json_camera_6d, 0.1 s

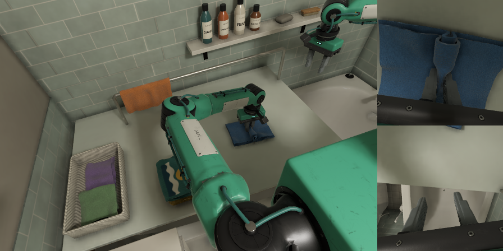R 491 -230 843, 13 66 74, -52 -59 61, 45. L 284 14 1019, 13 66 74, -98 22 -3, 11. Base. Camera 820, -13 -66 -74
{"right": {"position": [0.491, -0.230, 0.843], "rotation": [-0.843, 0.466, -0.269, -0.523, -0.591, 0.614], "gripper": 0.045}, "left": {"position": [0.284, 0.014, 1.019], "rotation": [0.178, 0.716, -0.675, -0.976, 0.215, -0.028], "gripper": 0.011}, "base": [0.000, 0.000, 0.000]}

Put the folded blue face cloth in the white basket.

{"right": {"position": [0.491, -0.230, 0.843], "rotation": [-0.843, 0.467, -0.269, -0.523, -0.591, 0.614], "gripper": 0.045}, "left": {"position": [0.283, 0.009, 1.013], "rotation": [0.186, 0.714, -0.675, -0.975, 0.221, -0.035], "gripper": 0.005}, "base": [0.000, 0.000, 0.000]}
